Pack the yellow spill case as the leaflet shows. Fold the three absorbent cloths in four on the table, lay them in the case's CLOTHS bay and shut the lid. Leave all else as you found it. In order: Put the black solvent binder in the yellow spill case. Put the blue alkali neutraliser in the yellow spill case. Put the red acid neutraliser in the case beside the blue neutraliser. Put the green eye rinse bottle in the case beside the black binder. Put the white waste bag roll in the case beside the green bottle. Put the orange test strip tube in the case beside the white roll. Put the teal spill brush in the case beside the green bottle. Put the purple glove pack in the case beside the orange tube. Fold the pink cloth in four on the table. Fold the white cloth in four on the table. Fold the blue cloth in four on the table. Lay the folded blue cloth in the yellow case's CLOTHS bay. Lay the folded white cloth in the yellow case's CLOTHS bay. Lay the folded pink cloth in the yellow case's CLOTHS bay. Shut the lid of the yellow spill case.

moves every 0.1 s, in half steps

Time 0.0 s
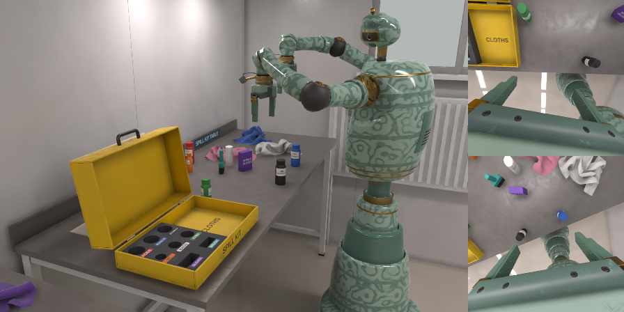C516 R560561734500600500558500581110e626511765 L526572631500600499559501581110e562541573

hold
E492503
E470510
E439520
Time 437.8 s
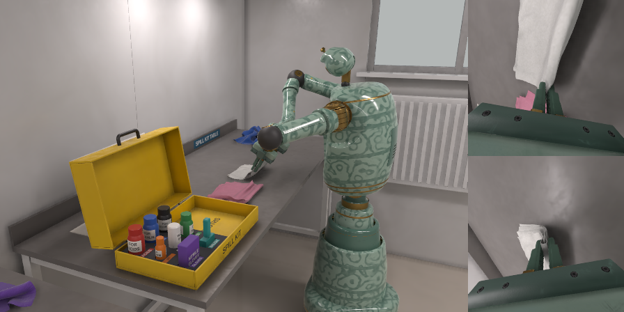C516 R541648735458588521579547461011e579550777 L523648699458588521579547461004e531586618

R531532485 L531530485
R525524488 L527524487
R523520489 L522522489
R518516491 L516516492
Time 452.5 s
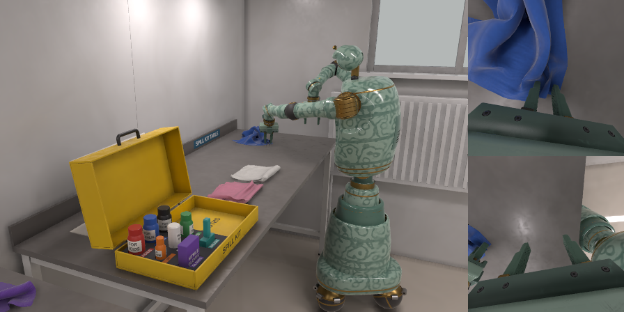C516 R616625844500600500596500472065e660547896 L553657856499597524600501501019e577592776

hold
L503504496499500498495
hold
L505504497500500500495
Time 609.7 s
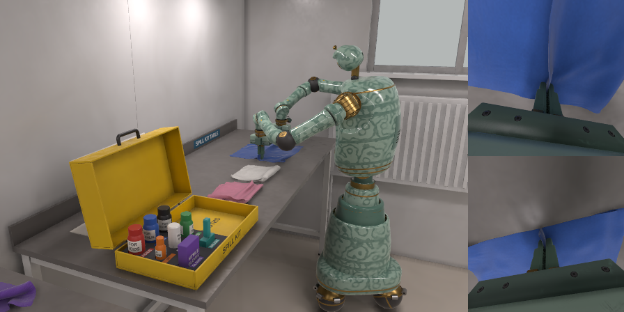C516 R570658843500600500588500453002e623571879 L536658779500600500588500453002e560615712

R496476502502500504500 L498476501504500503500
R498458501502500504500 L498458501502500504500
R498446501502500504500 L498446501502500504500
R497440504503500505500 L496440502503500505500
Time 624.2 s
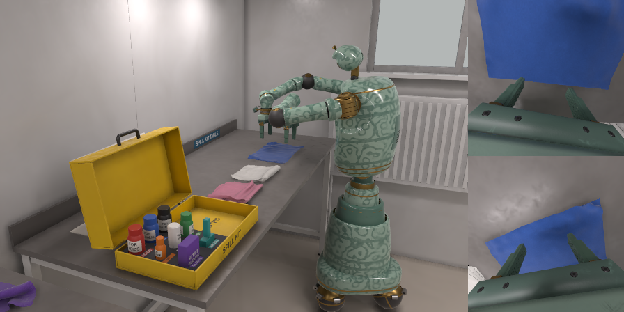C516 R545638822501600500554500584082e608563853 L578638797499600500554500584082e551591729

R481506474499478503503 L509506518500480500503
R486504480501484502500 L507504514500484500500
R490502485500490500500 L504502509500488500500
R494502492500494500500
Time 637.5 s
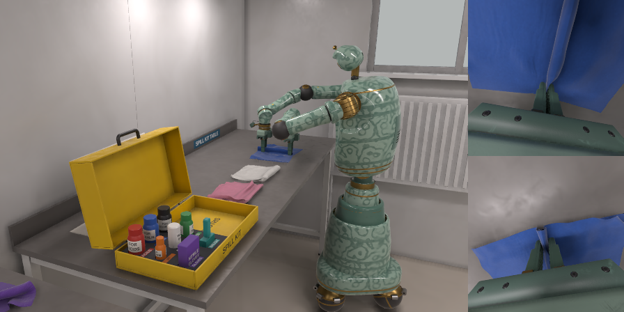C516 R542658813499600500545500590013e604578842 L578658795499600501544499590003e555605726

hold
R501504502500500500514
R501502502500500500537
R502500499
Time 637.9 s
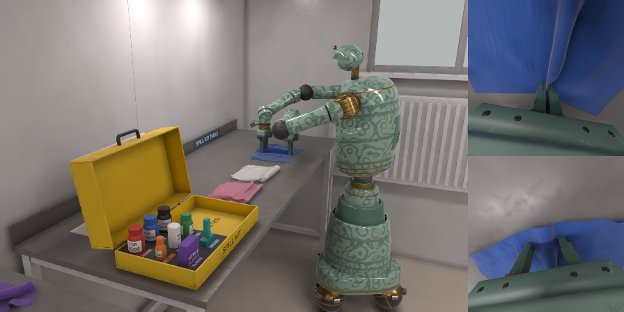C516 R542658813499600500545500589050e604578842 L578658795499600501544499590003e555605726

R500498500500500500508
R499494498
R499492498500500500508
R501492497
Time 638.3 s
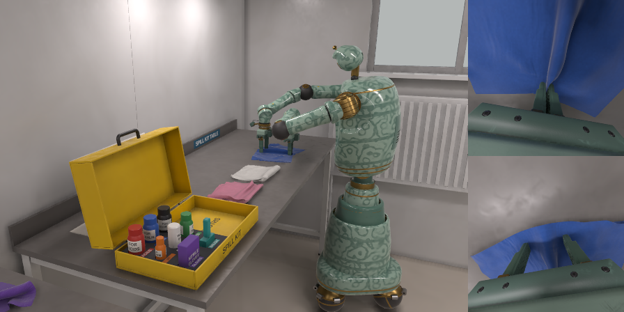C516 R542657813499600500545500589066e604577842 L578658795500600501544499590003e555605726

R499494498500500500506
R499494498
R499494498500500500503
hold
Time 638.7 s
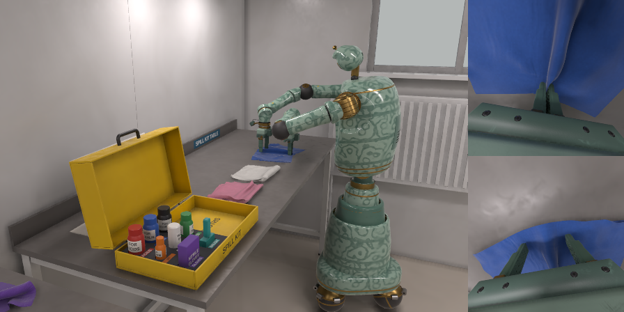C516 R542656813499600500545500589075e604576842 L578658795500600501544499590003e555605726

R500496500
hold
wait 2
R502500499
R503502501499500498503
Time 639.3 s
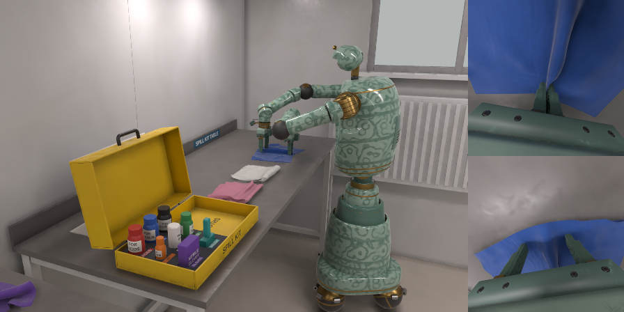C516 R542655813499600500545500589075e604576842 L578658795500600501544499590003e555605726

R504502505
R504502505
R504500505
R504502503
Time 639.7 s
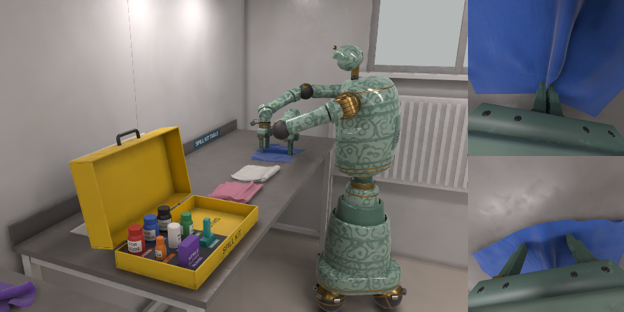C516 R543656814500600500545500589078e604576843 L578658795500600501544499590003e555605726

R501504502
R501506502
hold
R500502500
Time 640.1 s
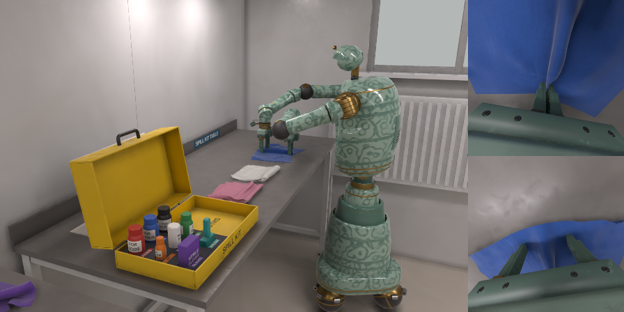C516 R543657814500600500545500589078e604577844 L578658795499600501544499590003e555605726

hold
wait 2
R502502499
R502504499
R500506500
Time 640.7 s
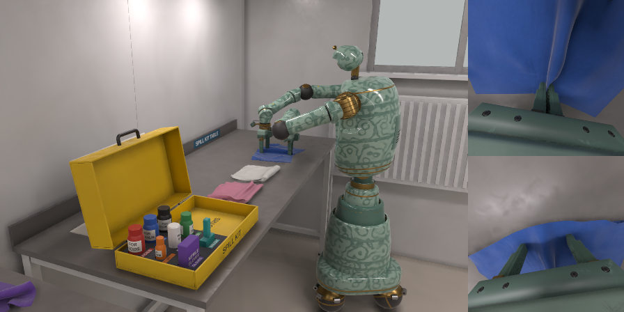C516 R543658814500600500545500589078e604577844 L578658795500600501544499590003e555605726

R500506500
R500506500
R500508500
hold
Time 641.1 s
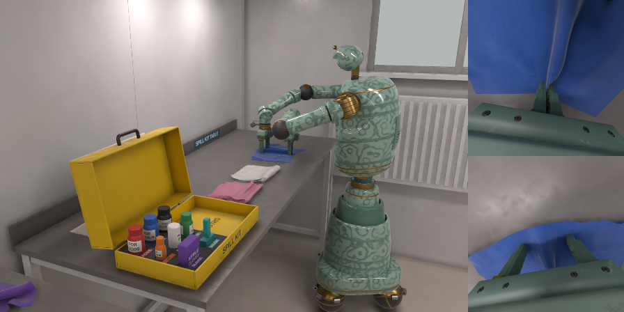C516 R543658814500600500545500589078e604577843 L578658795499600501544499590003e555605726

R500506500500498500500
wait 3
R500508500
hold
R502508499499500498500
hold
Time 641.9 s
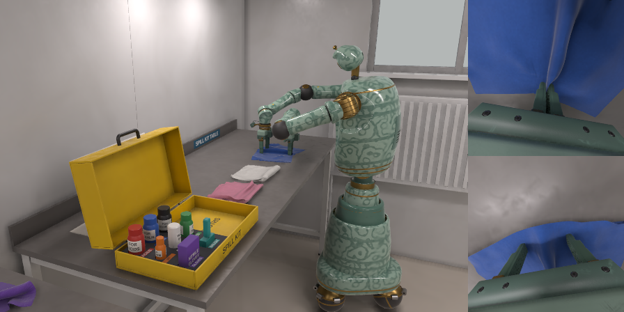C516 R543658814500600500544499590078e604578843 L578658795499600501544499590003e555605726

hold
R499508498500500500495
R499508498500500500490
R501508497
R501508497499500498496
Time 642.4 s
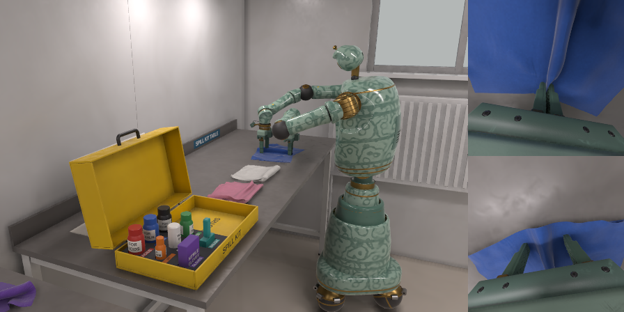C516 R543658814500600501544499590068e604578843 L578658795499600501544499590003e555605726

R500508496
R500508496500500500495
R500508496
R501508497499498498495
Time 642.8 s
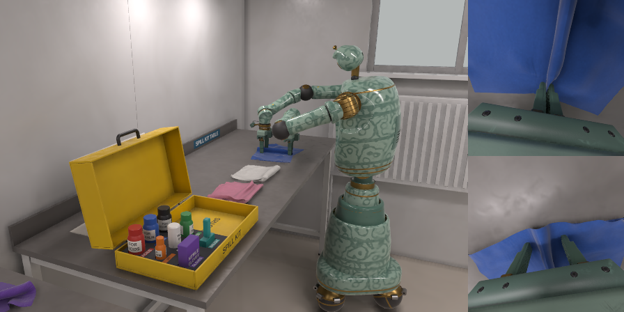C516 R543658813500600501545499589059e604578842 L578658795499600501544499590003e555605726

R500508496
R500508496499500498495
hold
R501508497500500500495
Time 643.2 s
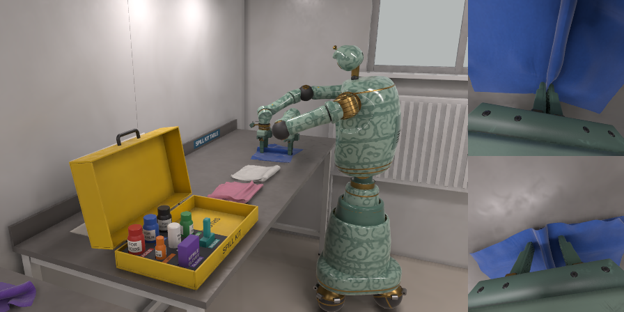C516 R542658813500600500544499590049e604578841 L578658795499600501544499590003e555605726

R500508496
R500508496499500498495
hold
R500508496499500498495
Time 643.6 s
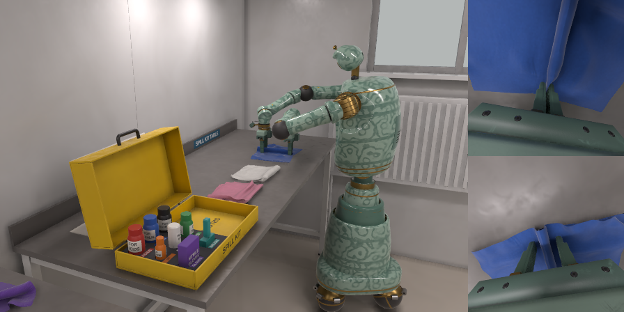C516 R542658812500600500544499590039e604578840 L578658795499600501544499590003e555605726

hold
R500508496500500500496
hold
R500508496500498500495
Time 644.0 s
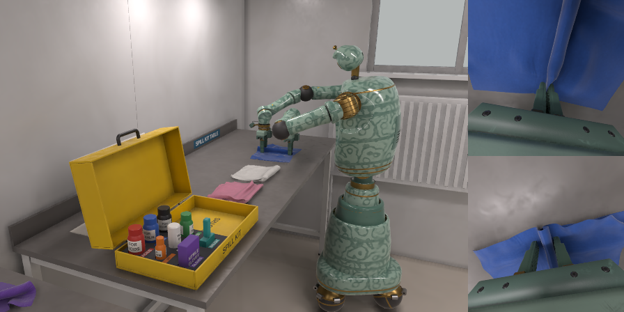C516 R542658812500600501545499590030e603578840 L578658795499600501544499590003e555605726

hold
R500508496499500498494
hold
R500508496499500498495
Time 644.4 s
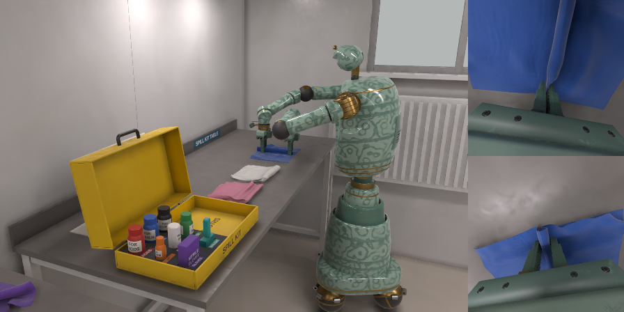C516 R542658811500600501544499590020e603579839 L578658795499600501544499590003e555605726

hold
R500508496500500500492
R500508496498500501492
hold
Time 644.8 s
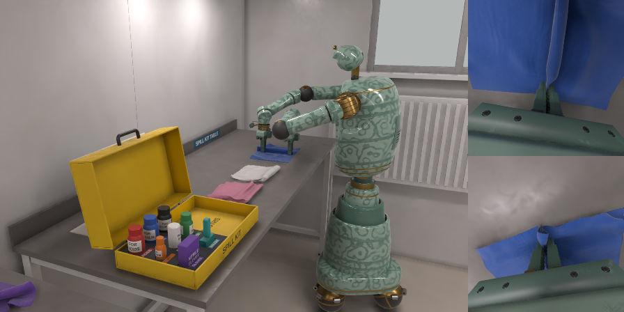C516 R541658811500600500544500590007e603579839 L578658795499600501544499590003e555605726

R501508497499500498500
hold
hold
hold
R500500500500500500500
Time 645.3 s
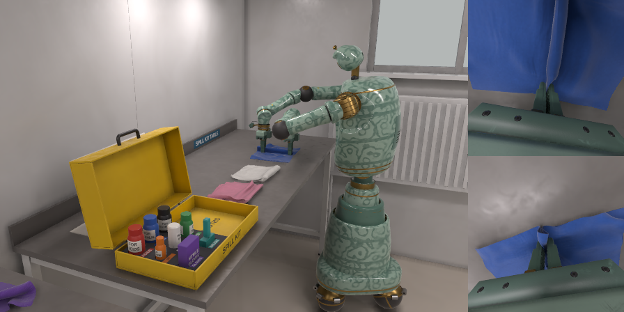C516 R541658811500600500544500590007e603579838 L578658795499600501544499590003e555605726

hold
hold
hold
R500500500
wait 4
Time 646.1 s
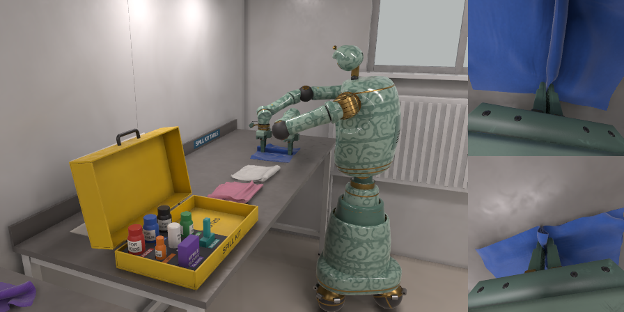C516 R541658811500600500544500590007e603579839 L578658795499600501544499590003e555605726

R500500500500500500506
hold
hold
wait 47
R500500500500500500493
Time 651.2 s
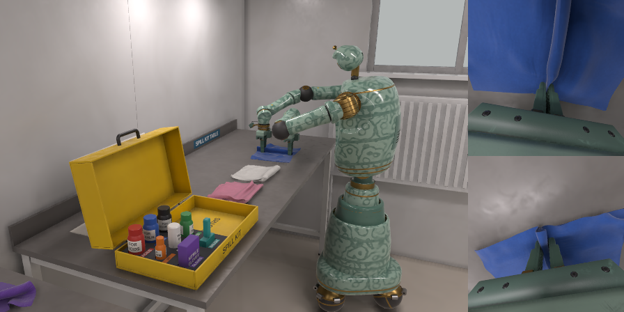C516 R541658811500600500544500590013e603579839 L578658795500600501544499590003e555605726

R500500500500500500493
hold
hold
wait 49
R500500500500500500509
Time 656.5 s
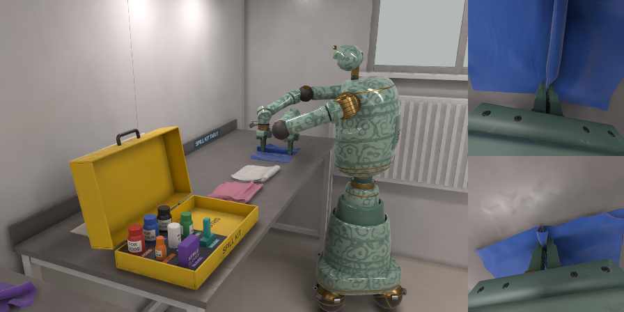C516 R541658811500600500544500590007e603579839 L578658795499600501544499590003e555605726

hold
R500500500500500500492
R500500500500500500492
hold
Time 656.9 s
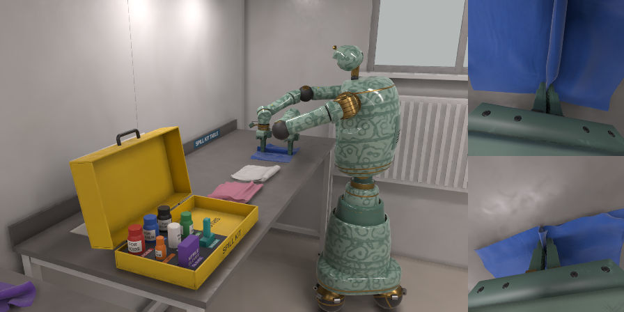C516 R541658811500600500544500590005e603579839 L578658795499600501544499590003e555605726

R500500500500500500495
hold
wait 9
R502492499 L501494497
R502482499500498500500 L501480497
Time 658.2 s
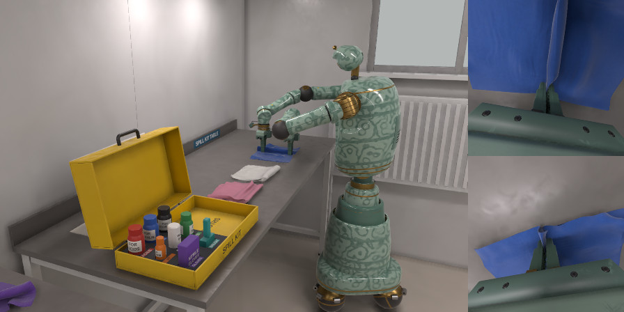C516 R541657811500600500544500590004e603578839 L578657795500600501544499590003e555605726

R502466499 L500464500
R503454501500498500500 L500452500499498498500
R501446502500498500500 L500446500499496498500
R501444502 L500442500
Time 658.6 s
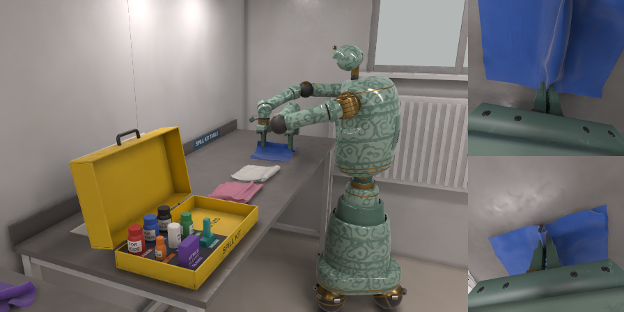C516 R541648811500600500543500590004e604572841 L578648795500600501543499590003e553597727

R502442504500496500500 L500442500498498501500e491456509
R503442505 L500444500e493460508
R503444505499500498500 L501442502499502498500
R500444504499504498500 L500442500499504498500
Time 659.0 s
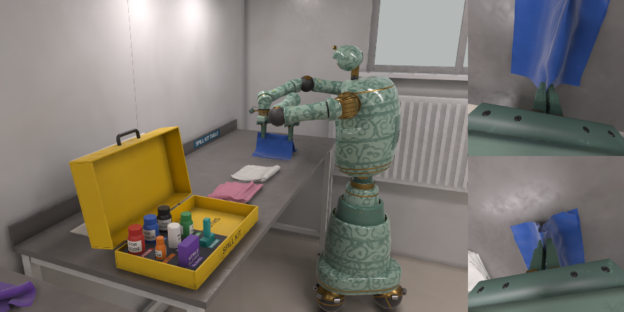C516 R541636812500600500541500591004e605564843 L578635795500600500542500591003e551588728

R501442506500506500500 L497442499500506500500
R502444508500508500500 L497444499500508500500
R503448510500508500500 L496448500500508500500
R503456512500508500500 L493456499500508500500e500474500
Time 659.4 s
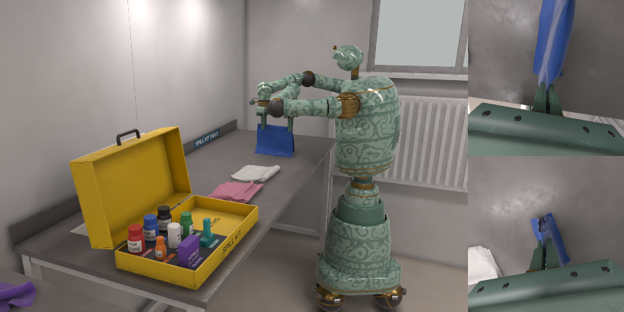C516 R541624814500600500546500589004e607557844 L577624795500600500547500588003e550578728

R503464514500514500500 L490464498498512501500e499484498
R503472516501520502500 L487472495499520503500
R504482518501524502500 L483480497500524504500
R505486520501526502500 L482488495502526504500
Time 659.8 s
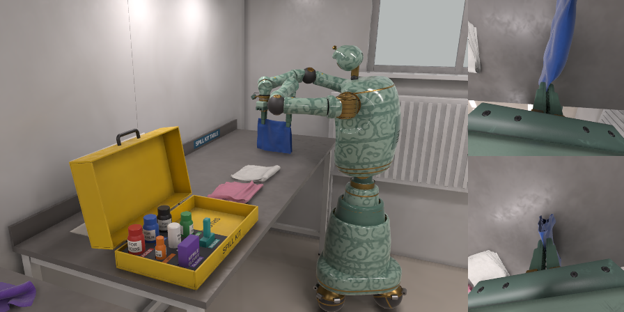C516 R542618817499600500558501582004e608553846 L574617794499600500558501581003e550575728

R505492520501526502500 L480494496501526502500
R506494522502526504500 L479494494499526503500
R506494522500526504500 L479494494500526504500
R506494522500526504500 L480496496500526504500
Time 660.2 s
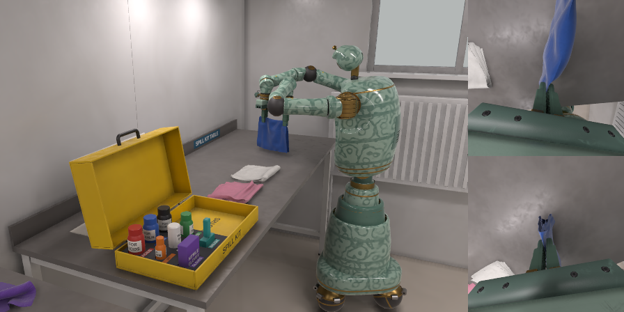C516 R543617822496600501573502569004e610551851 L569616793497600501573502568003e550576726

R505494520501526502500 L480496496500526504500
R505496520501526502500 L480496496500526504500e499518494
R507496519502526504500 L479496497500526504500
R507496519500526504500 L478496500500526504500
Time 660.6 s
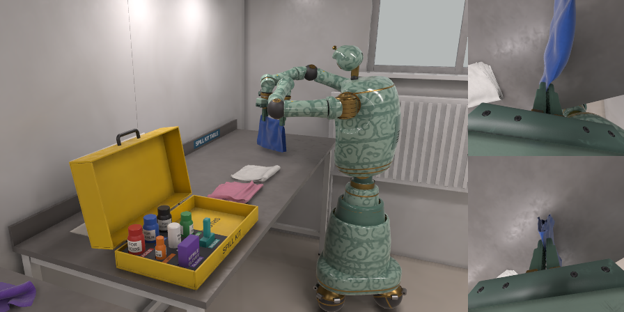C516 R544616826494600503585503553004e612550854 L565615793494600502585504553003e549579725

R506496517499526507500 L474496502501526506500
R503498516499526507500 L472498502500526509500
R503498516499526507500 L470500503500526509500
R503498516500526509500 L471498505500524509500e500504496
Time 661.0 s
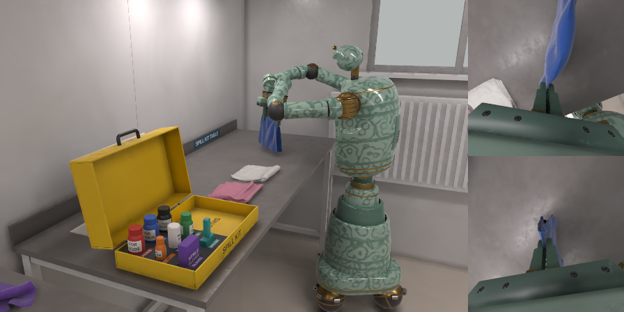C516 R545616830490599503593508535004e615549859 L558615794490599503593509535003e550582724

R505498515500524509500 L471498505500524509500e500502500
R506498513500524509500 L472498507500526509500
R504498513502526508500 L470500508500526509500
R503498516502526508500 L470500506500524509500
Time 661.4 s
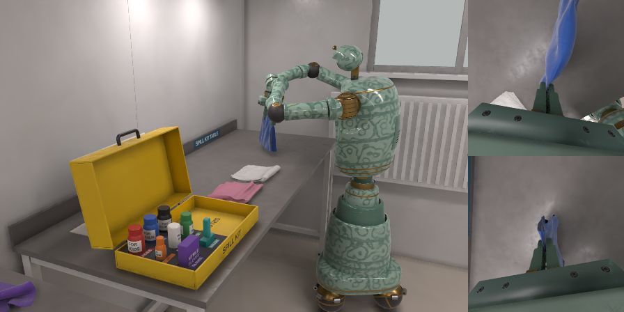C516 R545615833484598506597515518004e617547862 L552615795484599506597514517003e550584724

R505498515499526507500 L470498506500524509500e501506497
R504498513499524507500 L470498508500526509500
R503498512500524509500 L470498508501526511500
R503500512498526510500 L470500508499524512500
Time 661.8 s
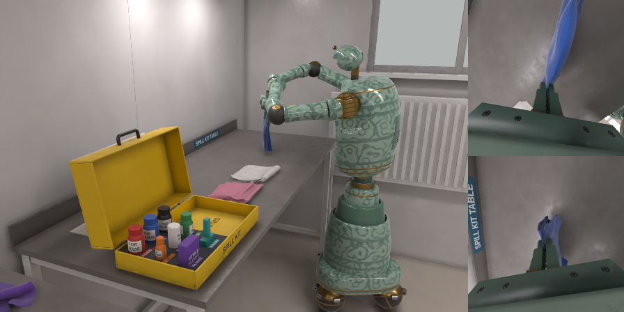C516 R546615836480597510598521499004e619546865 L545615797479597509598521498003e550587724

R503500510499524512500 L469500510499524512500
R504500507499524512500 L469500513497524512500e504516507
R502500504497524512500 L468502511498522514500e502510504
R499500503498522514500 L468500511498522514500
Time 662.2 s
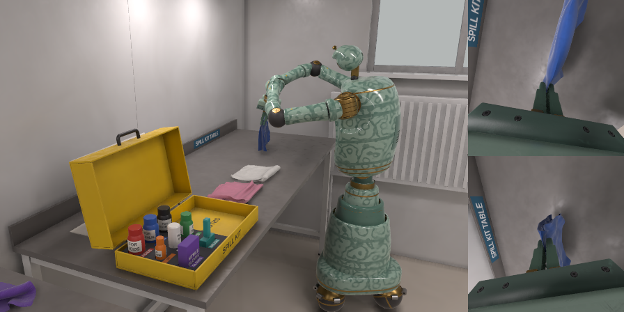C516 R546616838473595513594529481004e621546868 L538615799473595512594529481003e551590726

R499500503498522514500 L468500511498522514500
R500500504497522512500 L469502510498522514500
R500500504497520512500 L474500510499520512500
R501500502498516510500 L478500509498518510500
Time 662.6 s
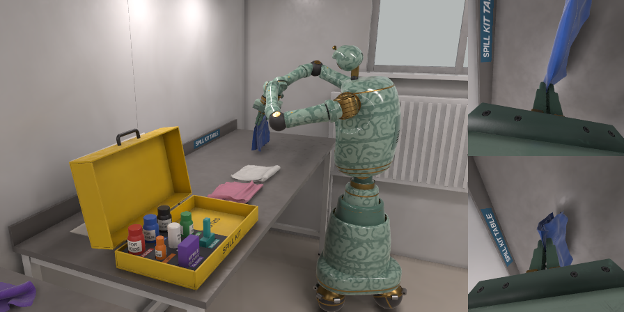C516 R546616839466593516586538466004e623545869 L531616802466593515586537466003e552595728

R503500501499512507500 L483500506500514509500
R501498502500510504500 L489500505499508507500
R501498502499506503500 L495498503500504504500
hold
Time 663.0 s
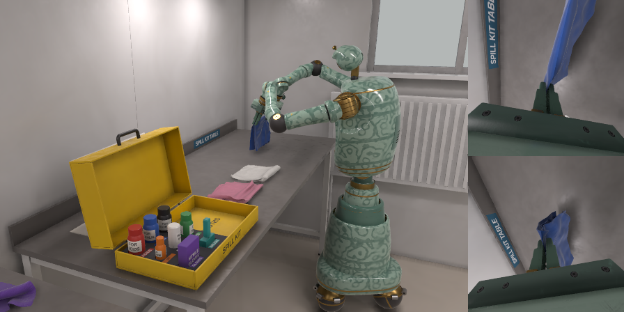C516 R546616839464591518582541460004e623545869 L528616803463591518582541460003e553598729

hold
hold
hold
hold
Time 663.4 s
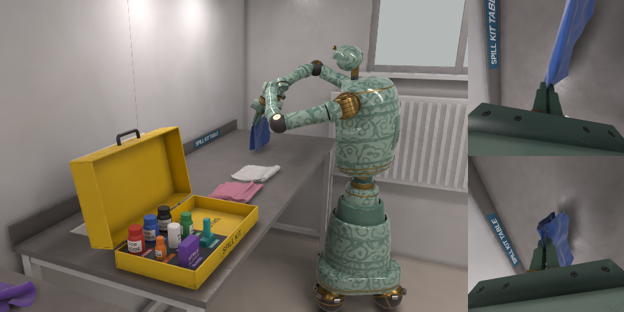C516 R546616839464591518582540460004e623545870 L528616803463591518582541460003e553598729

hold
hold
hold
hold
